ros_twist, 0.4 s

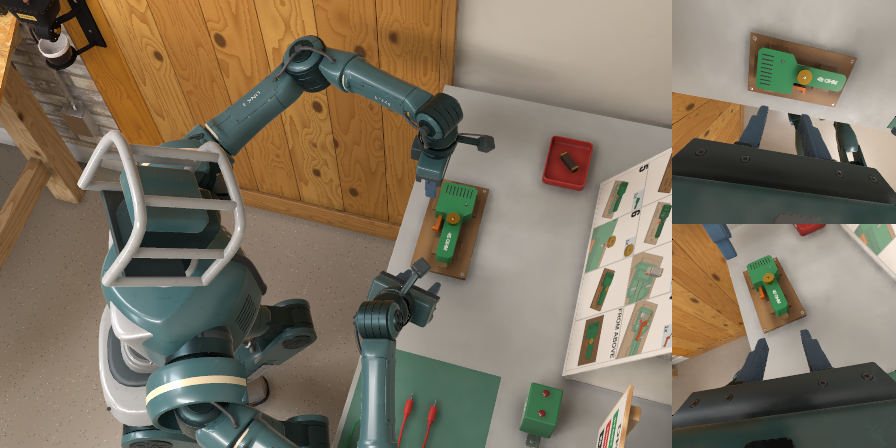R 447 -45 108, 44 56 -70, 79 -61 0, 46. L 511 148 132, -2 1 -100, -46 -89 0, 44. Base. Camera 317 -675 1532, 0 48 -88, 99 -15 -8

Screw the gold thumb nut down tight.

right_twist: {linear: {x: 0.000, y: 0.000, z: 0.000}, angular: {x: 0.00, y: 0.00, z: 0.00}}
right_gripper: {position: 0.046}
left_twist: {linear: {x: -0.032, y: 0.048, z: 0.030}, angular: {x: 0.00, y: 0.00, z: 0.00}}
left_gripper: {position: 0.044}
cmd_vel: {linear: {x: 0.000, y: 0.000}, angular: {z: 0.000}}
